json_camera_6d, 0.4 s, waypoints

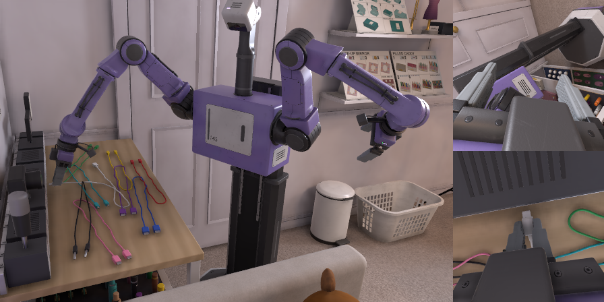R -609 106 1384, -34 92 20, -41 -34 84, 16. L 418 -24 1161, -22 36 91, -24 88 -41, 94. Base. Camera 675, 5 -93 -36
{"right": {"position": [-0.609, 0.106, 1.384], "rotation": [-0.844, -0.204, -0.496, -0.414, -0.339, 0.844], "gripper": 0.016}, "left": {"position": [0.418, -0.024, 1.161], "rotation": [0.946, 0.309, 0.101, -0.244, 0.879, -0.410], "gripper": 0.094}, "base": [0.000, 0.000, 0.000]}

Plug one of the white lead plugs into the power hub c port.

{"right": {"position": [-0.613, 0.107, 1.382], "rotation": [-0.840, -0.210, -0.500, -0.414, -0.346, 0.842], "gripper": 0.000}, "left": {"position": [0.419, -0.024, 1.161], "rotation": [0.946, 0.309, 0.101, -0.244, 0.879, -0.410], "gripper": 0.094}, "base": [0.000, 0.000, 0.000]}
